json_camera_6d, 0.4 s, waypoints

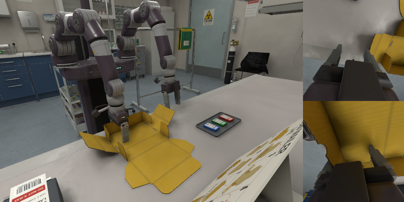R -144 151 714, 2 92 39, 62 30 -73, 91. L 115 18 844, 15 95 27, -77 28 -57, 70. Base. Camera 428, -3 -92 -39
{"right": {"position": [-0.144, 0.151, 0.714], "rotation": [0.787, -0.260, 0.560, 0.617, 0.297, -0.729], "gripper": 0.091}, "left": {"position": [0.115, 0.018, 0.844], "rotation": [0.619, 0.123, -0.776, -0.771, 0.283, -0.570], "gripper": 0.070}, "base": [0.000, 0.000, 0.000]}

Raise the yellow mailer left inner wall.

{"right": {"position": [-0.145, 0.165, 0.723], "rotation": [0.787, -0.260, 0.559, 0.617, 0.321, -0.719], "gripper": 0.090}, "left": {"position": [0.050, -0.006, 0.776], "rotation": [0.620, 0.128, -0.774, -0.772, 0.280, -0.571], "gripper": 0.070}, "base": [0.000, 0.000, 0.000]}
